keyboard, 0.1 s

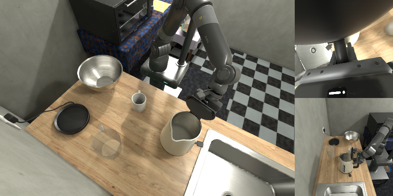R 224 571 265, -36 85 -38, -72 0 69, 24. Camera 772, 4 84 54, 100 -5 0

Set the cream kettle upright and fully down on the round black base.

> x24
